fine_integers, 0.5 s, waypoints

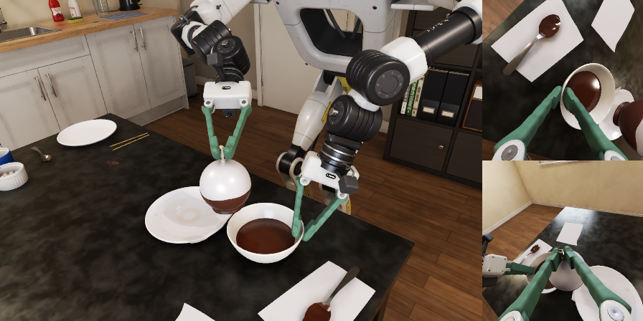R 777 174 226, 71 50 -50, 57 -82 0, 6. L 728 332 65, 39 -16 -91, 47 -81 35, 3. Camera 1183 607 567, -62 -58 -53, -66 75 -6
77699,17391,22609,-23736,-7465,-13671,631,72831,33158,6521,27111,7979,4874,299

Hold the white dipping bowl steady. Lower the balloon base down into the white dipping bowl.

76380,25393,19787,-23723,-7461,-13693,0,72770,33155,6495,27153,7910,4897,0
